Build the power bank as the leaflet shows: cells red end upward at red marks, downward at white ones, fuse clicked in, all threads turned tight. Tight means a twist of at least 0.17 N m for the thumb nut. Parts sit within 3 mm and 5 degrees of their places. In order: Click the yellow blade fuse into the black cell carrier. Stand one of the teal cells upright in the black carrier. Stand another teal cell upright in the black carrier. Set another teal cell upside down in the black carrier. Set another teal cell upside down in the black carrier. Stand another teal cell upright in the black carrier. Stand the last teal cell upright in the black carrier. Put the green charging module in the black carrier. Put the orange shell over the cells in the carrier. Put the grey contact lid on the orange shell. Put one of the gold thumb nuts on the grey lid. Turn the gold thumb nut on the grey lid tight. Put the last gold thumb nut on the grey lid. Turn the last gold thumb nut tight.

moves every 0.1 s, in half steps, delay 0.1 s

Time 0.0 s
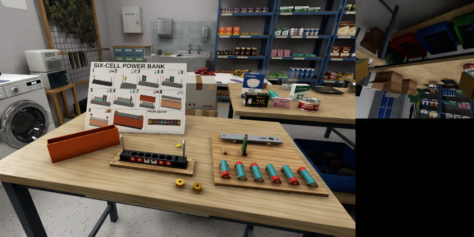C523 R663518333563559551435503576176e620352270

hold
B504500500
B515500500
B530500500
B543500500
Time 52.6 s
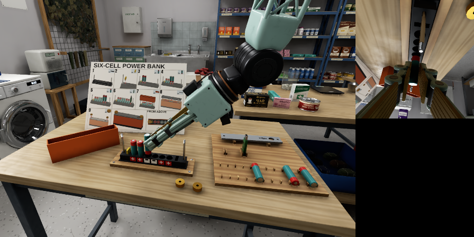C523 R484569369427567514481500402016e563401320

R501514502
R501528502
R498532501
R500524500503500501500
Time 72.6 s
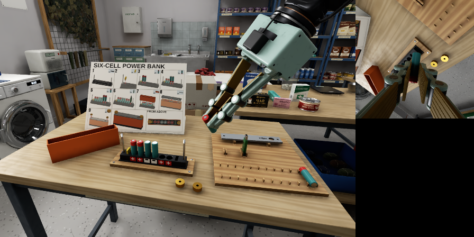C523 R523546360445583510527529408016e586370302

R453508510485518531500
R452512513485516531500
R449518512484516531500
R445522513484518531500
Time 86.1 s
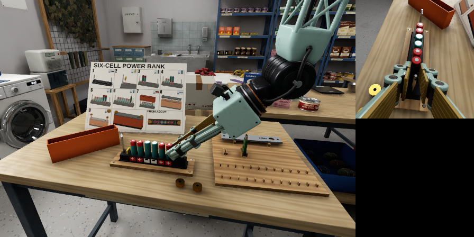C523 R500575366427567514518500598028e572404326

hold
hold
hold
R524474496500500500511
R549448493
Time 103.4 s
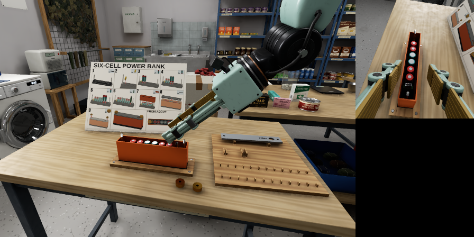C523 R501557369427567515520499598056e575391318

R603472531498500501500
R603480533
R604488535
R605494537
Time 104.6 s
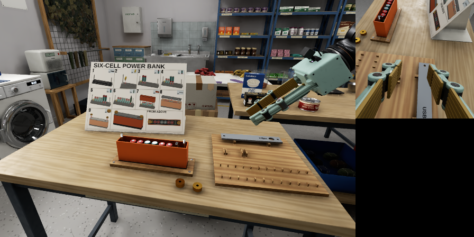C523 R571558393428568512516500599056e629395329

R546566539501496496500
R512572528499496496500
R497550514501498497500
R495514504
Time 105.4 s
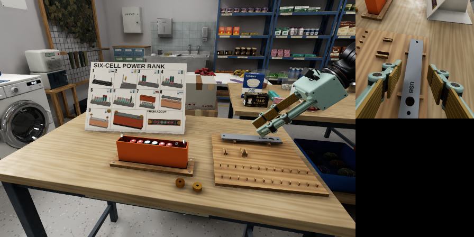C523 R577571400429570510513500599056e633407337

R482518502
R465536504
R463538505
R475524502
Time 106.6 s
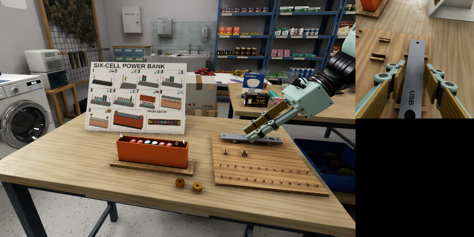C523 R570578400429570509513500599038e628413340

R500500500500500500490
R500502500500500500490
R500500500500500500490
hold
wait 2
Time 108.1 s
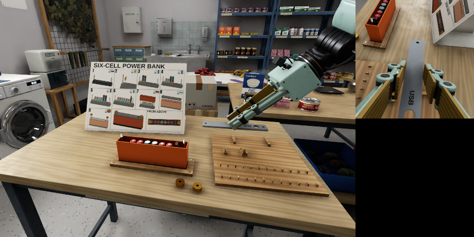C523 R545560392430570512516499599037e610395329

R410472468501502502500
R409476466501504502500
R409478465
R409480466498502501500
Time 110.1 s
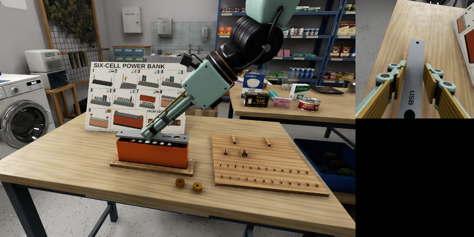C523 R483560369430570512519501598037e564392314

R500510500
R500510500
R500510500
R502510499
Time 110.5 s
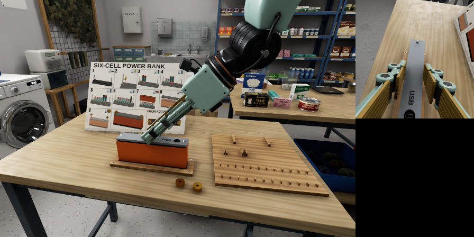C523 R483562369430570512519501598037e564394315

hold
hold
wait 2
R500502500500500500513
hold
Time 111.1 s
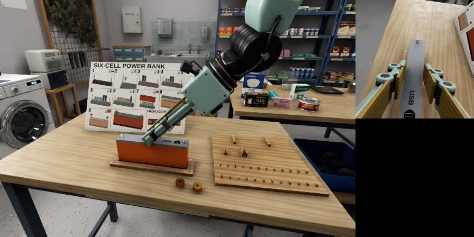C523 R483563369430570513519501598037e563395316

hold
hold
hold
hold
hold
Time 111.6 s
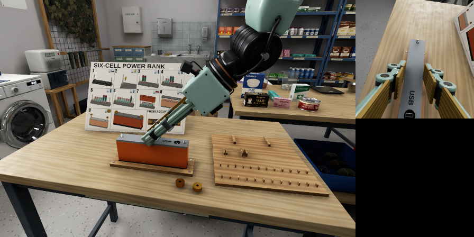C523 R483563369430570513519501598049e563396316

hold
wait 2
R522472496497498499494
R545446490496496495500
R558436479494490489500
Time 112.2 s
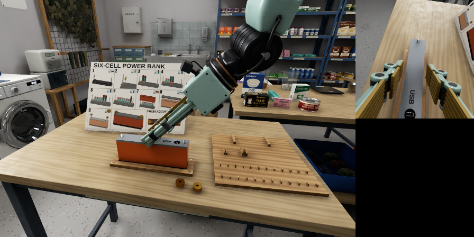C523 R485561369430570512518501598051e565394315

R551448471491486482500
R549468464491484476500
R547482458492482471500
R542498457493482469500
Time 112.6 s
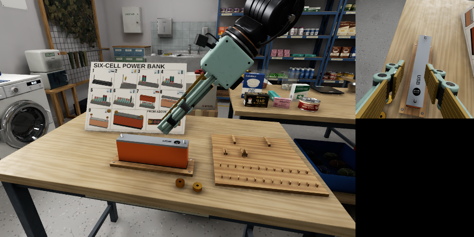C523 R497550363438578503510504599045e573380308

R538510459496482465500
R535518460498482465500
R533528463501484461500
R531536461504484463500
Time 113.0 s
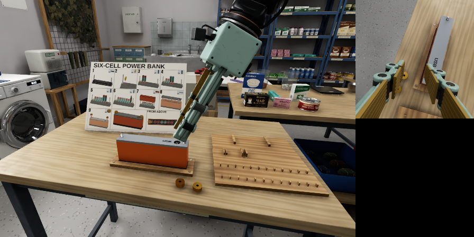C523 R506552353460592494498506600045e568375300

R525542463508482463500
R525552468508482463500
R521560469509482465500
R515572478510484469500
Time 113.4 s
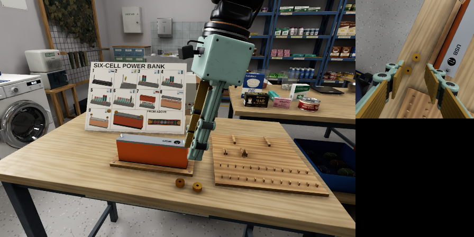C523 R512562345485599495486503599045e556378297

R509584484510486475500
R504568492507490485500
R501532497
hold
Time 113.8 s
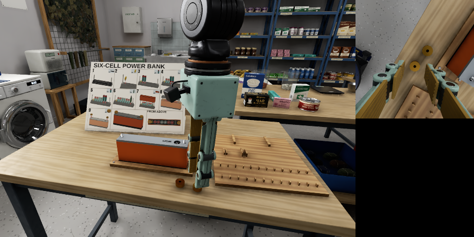C523 R514576342499600499478501597045e547386299

hold
hold
hold
R500518500500500500493
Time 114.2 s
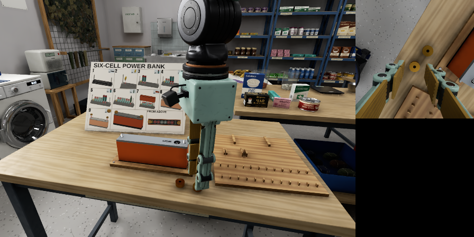C523 R514576342500600500477500597044e547387299

R500536500
R500538500
R499524498
R500510500
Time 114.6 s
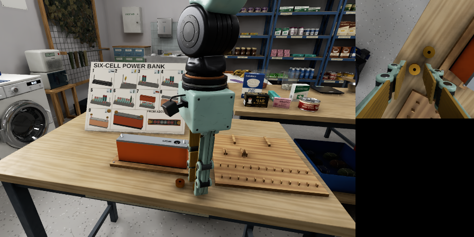C523 R514582342500600500477500597038e545391301

hold
hold
hold
R500500500500500500462
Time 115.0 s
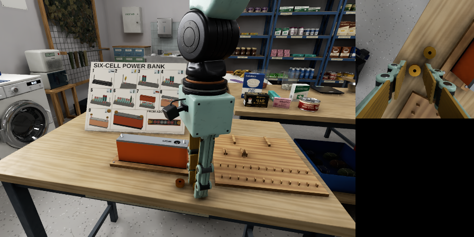C523 R514583342500600500477500597038e544392302

hold
hold
hold
hold
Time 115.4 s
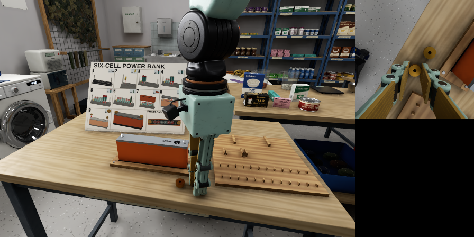C523 R514583342500600500477500597024e544392302

hold
hold
hold
R499468503502494499500
R496432508502488499500
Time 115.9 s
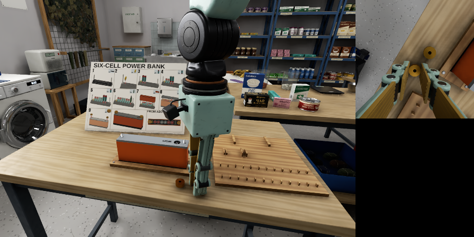C523 R514583342500600500477500597023e544392302

R494406519500484500500
R487406534500478500500
R483406547497472499500
R478412557499472498500
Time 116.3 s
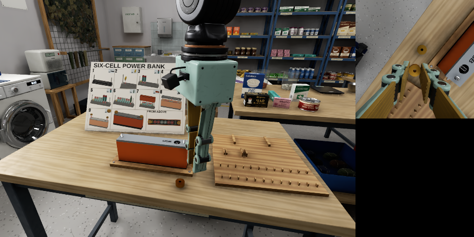C523 R512565347499600501465498594023e550381295

R473436573500474500500
R473464578500478500500
R480514558500484500500
R489552529502486499500
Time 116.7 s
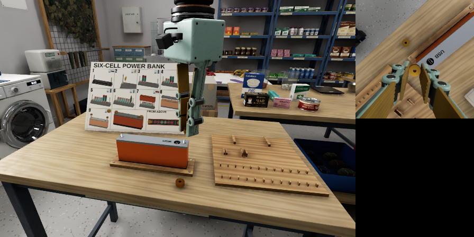C523 R507550363500600499446501584023e552382298

R493546511504464501500
R498516501503436501500
R501500497501424502500
R501502502501422502500
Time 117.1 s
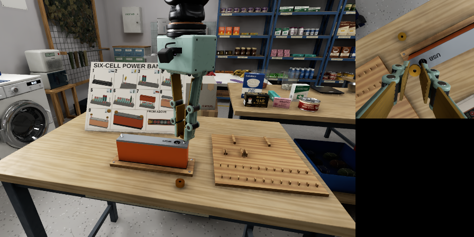C523 R506557365501600500425500566023e550385300

R501502502500424500500
R500500500500426500500
R500500500500424500500
R500500500500422500500
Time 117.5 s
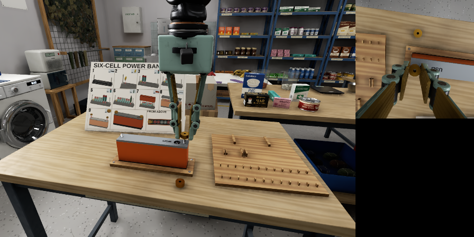C523 R506558365500600500400500505023e551385300

R500500500500424500500
R500500500500450500500
R500500500500482500500
hold
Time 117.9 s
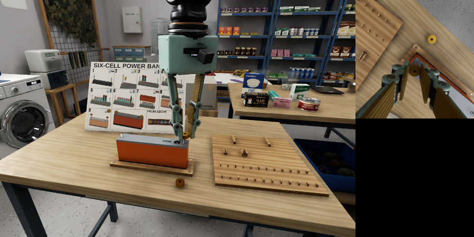C523 R506558365500600500408500460023e551385300

hold
R500504500
R498508501
R498510501
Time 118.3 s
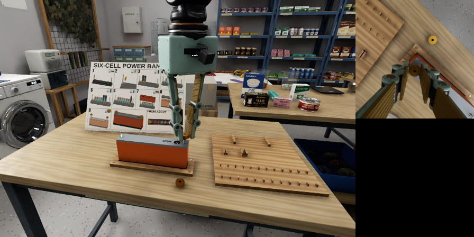C523 R506558365500600500408500461023e551385300

R500510500
R500510500
R500510500
hold
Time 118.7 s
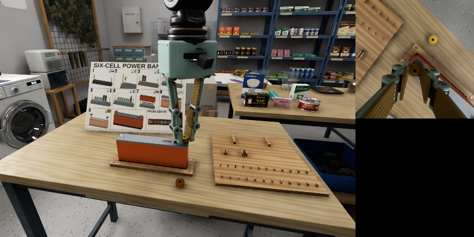C523 R506561365500600500408500461023e550387301

hold
R500502500500504500500
R500502500500532500500
R500502500500564500500
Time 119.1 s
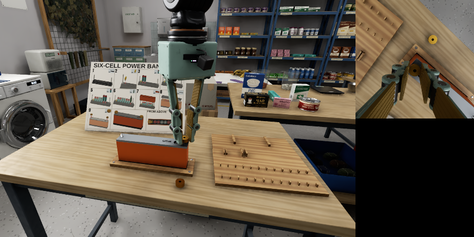C523 R506561365500600500406500465023e550387301

R500502500500576500500
R500502500500578500500
R500502500500580500500
R500502500500580500500
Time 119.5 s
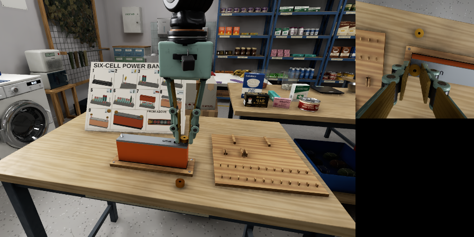C523 R506561365500600500402500522023e550387301

R500502500500578500500
R500502500500578500500
R500502500500580500500
R500502500500580500500
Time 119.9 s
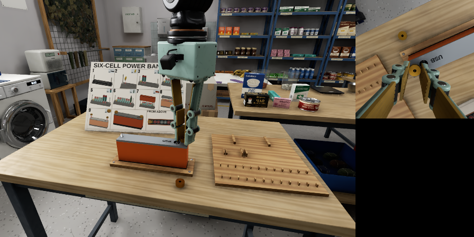C523 R506561365500600500432500573023e550387301

R500502500500578500500
R500502500500578500500
R500502500500578500500
R500502500500578500500
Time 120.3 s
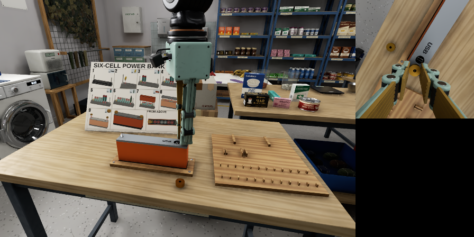C523 R506561365500600500493500600023e550387301

R500502500500580500500
R498502501500580500500
R498502501500580500500
R501502502500582500500
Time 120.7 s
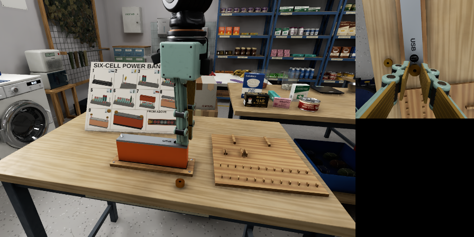C523 R506561365500600500552500586023e550388301

R501502502500582500500
R500502500500582500500
R500502500500582500500
R500502500500582500500
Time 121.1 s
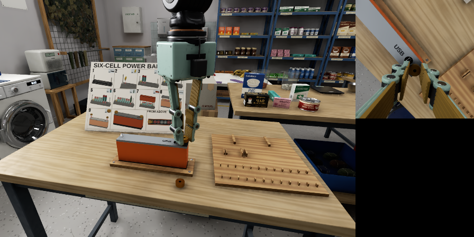C523 R506561365500600500589500546023e550388301

R501502502500582500500
R501502502500580500500
R501502502500580500500
R500502500500582500500
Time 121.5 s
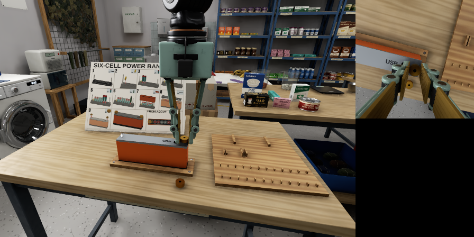C523 R506561365500600499597500477023e550388302

R500502500500582500500
R501502502500582500500
R501502502500580500500
R501502502500578500500
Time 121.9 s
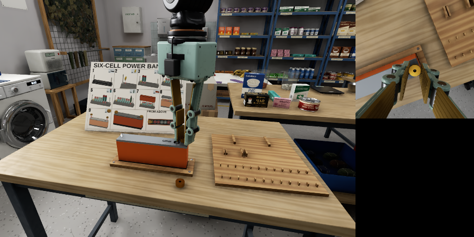C523 R506561365500600499565500424023e550388302

R500502500502576499500
R502502499502578499500
R502502499500578500500
R501502502500578500500
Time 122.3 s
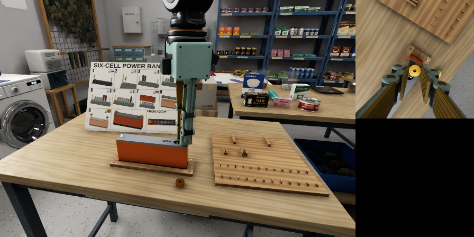C523 R506561365500600500518500402023e550387301

R501502502500578500500
R500502500500576500500
R500502500500576500500
R500502500500578500500
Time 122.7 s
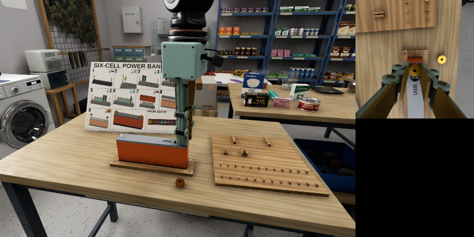C523 R506561365500600500459500409023e550387301

R500502500500560500500
R500502500500528500500
hold
hold
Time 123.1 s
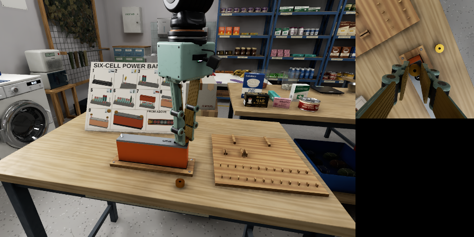C523 R506561365500600500430500429023e550387301

R500502500500498500510
R500502500500498500508
hold
hold
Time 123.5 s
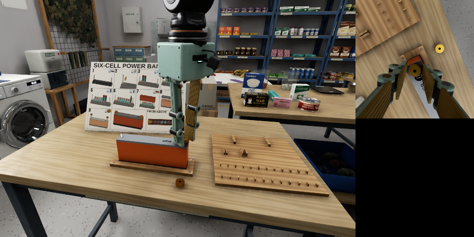C523 R506562365500600500430500428033e550388301

R500498500500494500500
R500500500500468500500
R500500500500438500500
R500500500500424500500
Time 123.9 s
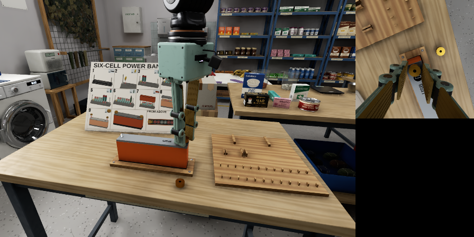C523 R506561365500600500444500417031e550387301

R500500500500420500500
R500500500500420500500
R500500500500420500500
R500500500500420500500
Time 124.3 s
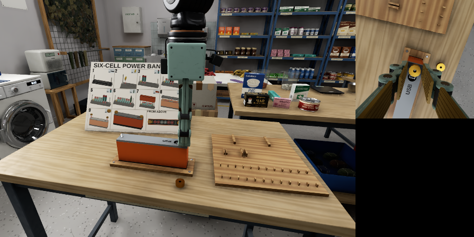C523 R506561365500600500510500400031e550388301

R500500500500420500500
R500500500500420500500
R500500500500420500500
R500500500500420500500
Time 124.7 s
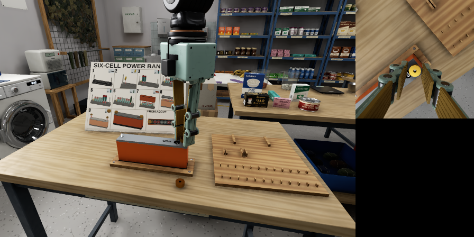C523 R506561365500600500560500420031e550388302

R500500500500420500500
R500500500500420500500
R500500500500420500500
R500500500500420500500
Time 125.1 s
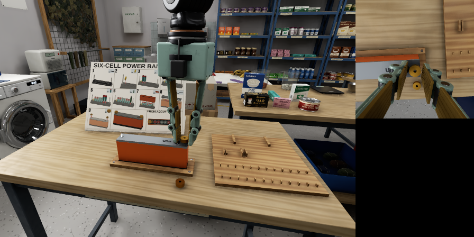C523 R506561365500600500597500478031e550388302

R500500500500420500500
R500500500500420500500
R500500500500420500500
R500500500500422500500
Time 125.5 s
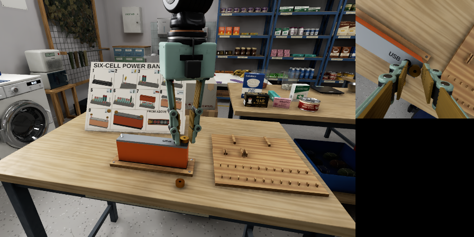C523 R506561365500600500595500532031e550388302

R500500500500422500500
R500500500500420500500
R500500500500420500500
R500500500500420500500
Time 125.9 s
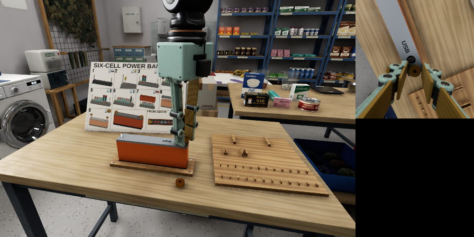C523 R506561365500600500559500581031e550388302

R502500499502420499500
R502500499502420499500
R500500500500420500500
R499500503500420500500
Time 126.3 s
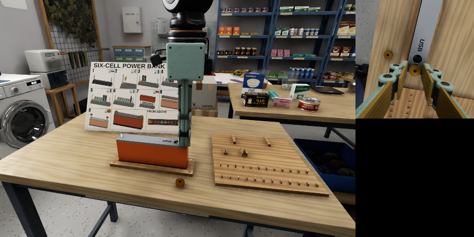C523 R506561365500600500500500600031e550387301

R500500500500420500500
R500500500500422500500
R500500500500422500500
R500500500500422500500
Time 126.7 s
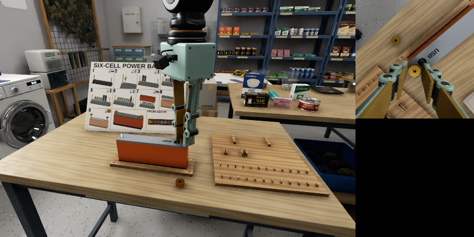C523 R506561365500600500442500582031e550388301

R500500500500422500500
R501500502500424500500
R500500500500424500500
R500500500500422500500
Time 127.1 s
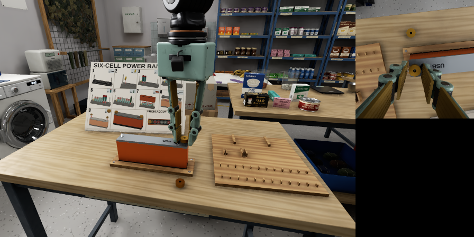C523 R506561365500600500406500535031e550388301

R500500500500422500500
R500500500500434500500
R500500500500464500500
hold
